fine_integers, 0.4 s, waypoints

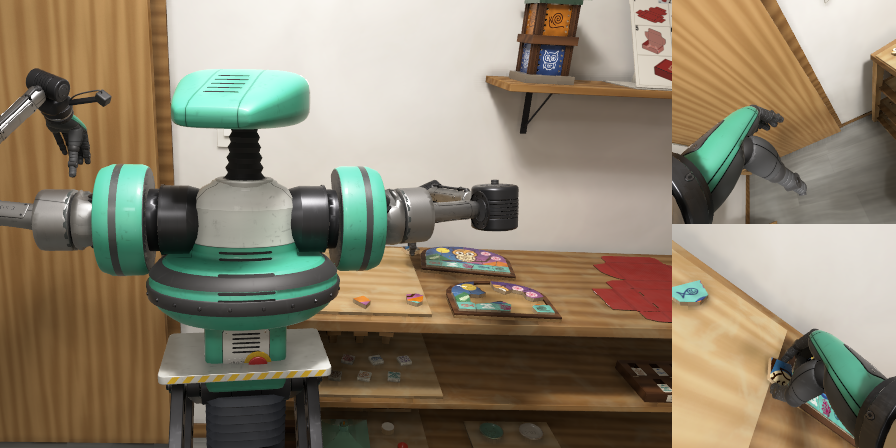R 546 -480 71, 0 -1 -100, 98 -18 0, 23, tips 14 19 124, 15 70 126, 7 44 65, -9 40 58, -21 40 53. L 446 373 329, 1 0 -100, -100 0 -1, 96, tips 15 12 123, 21 -106 124, 4 -106 125, -13 -107 122, -28 -104 102. Base. Camera -942 15 681, 93 -17 -33, -16 -99 5
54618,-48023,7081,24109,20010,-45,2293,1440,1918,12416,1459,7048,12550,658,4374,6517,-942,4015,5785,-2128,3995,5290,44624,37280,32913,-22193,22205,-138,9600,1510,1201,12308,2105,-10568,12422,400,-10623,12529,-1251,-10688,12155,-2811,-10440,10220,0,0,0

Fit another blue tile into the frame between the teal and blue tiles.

47369,-53039,7047,17882,25813,-26,835,1549,2928,12313,1568,6155,12384,657,4474,6283,-950,4102,5724,-2122,4078,5212,44746,37301,32901,-22223,22218,17,9600,1510,1201,12308,2105,-10568,12422,400,-10623,12529,-1251,-10688,12155,-2811,-10441,10220,-1,3,3
